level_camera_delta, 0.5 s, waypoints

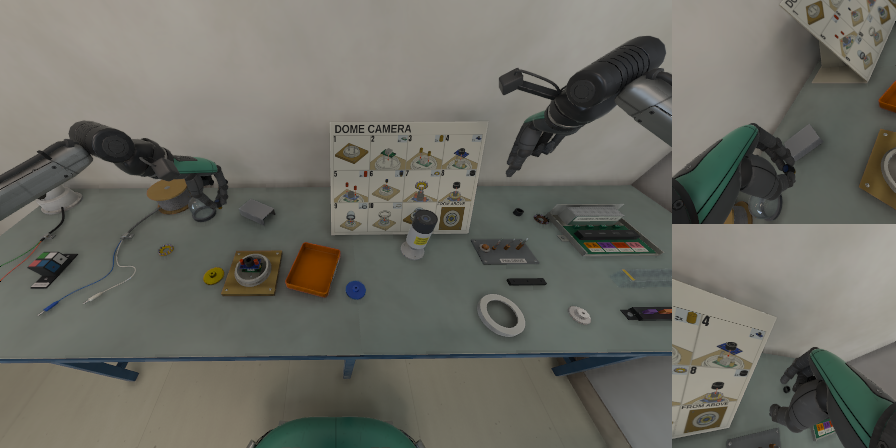R 387 274 430, 0 100 1, 49 -1 87, 20, tips 14 23 125, 15 70 126, 6 44 74, -10 41 66, -21 39 59. L -285 358 404, 0 100 2, -50 1 -87, 7, tips 15 -34 125, 24 -55 126, 6 -57 125, -10 -43 56, -22 -42 51. Base. Head 0 32. Camera 1177, 0 74 68, 100 0 0

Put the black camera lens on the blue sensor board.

R500500500500500500499t500500500i500500500m500500499r500500500l499500499 L536504448500541501493t500494498i499504499m500503499r500500501l501501501 B500500500
